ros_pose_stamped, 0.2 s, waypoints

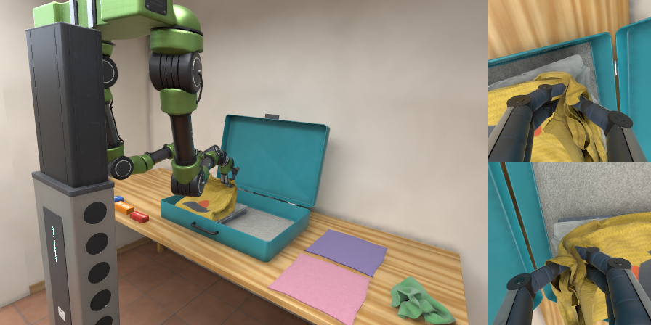R 644 -10 196, 41 0 -91, -91 3 -41, 0, tips 0 -6 140, 12 11 145, -12 11 145. L 643 191 196, 41 0 -91, 86 -34 38, 3, tips 0 7 141, 12 -13 146, -12 -12 145. Base. Camera -470 -846 636, 80 55 -23, 58 -82 6
right_pose: {position: {x: 0.6439, y: -0.0102, z: 0.1958}, orientation: {x: -0.682, y: 0.701, z: -0.144, w: 0.150}}
right_gripper: {position: 0.0003}
right_thumb: {thumb_x: 0.0000, thumb_y: -0.0062, thumb_z: 0.1402}
right_index: {index_x: 0.0115, index_y: 0.0114, index_z: 0.1451}
right_middle: {middle_x: -0.0115, middle_y: 0.0109, middle_z: 0.1447}
left_pose: {position: {x: 0.6427, y: 0.1912, z: 0.1961}, orientation: {x: 0.799, y: 0.564, z: 0.171, w: 0.120}}
left_gripper: {position: 0.0027}
left_thumb: {thumb_x: 0.0000, thumb_y: 0.0074, thumb_z: 0.1409}
left_index: {index_x: 0.0115, index_y: -0.0133, index_z: 0.1459}
left_middle: {middle_x: -0.0115, middle_y: -0.0115, middle_z: 0.1453}
base: {forward: 0.0000, left: 0.0000, turn_left: 0.000}

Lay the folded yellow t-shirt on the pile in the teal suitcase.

right_pose: {position: {x: 0.6434, y: -0.0103, z: 0.1707}, orientation: {x: -0.683, y: 0.701, z: -0.144, w: 0.150}}
right_gripper: {position: 0.0000}
right_thumb: {thumb_x: 0.0000, thumb_y: 0.0129, thumb_z: 0.1297}
right_index: {index_x: 0.0115, index_y: -0.0090, index_z: 0.1352}
right_middle: {middle_x: -0.0115, middle_y: -0.0086, middle_z: 0.1350}
left_pose: {position: {x: 0.6427, y: 0.1910, z: 0.1714}, orientation: {x: 0.799, y: 0.564, z: 0.171, w: 0.120}}
left_gripper: {position: 0.0000}
left_thumb: {thumb_x: 0.0000, thumb_y: -0.0130, thumb_z: 0.1293}
left_index: {index_x: 0.0115, index_y: 0.0099, index_z: 0.1347}
left_middle: {middle_x: -0.0115, middle_y: 0.0086, middle_z: 0.1352}
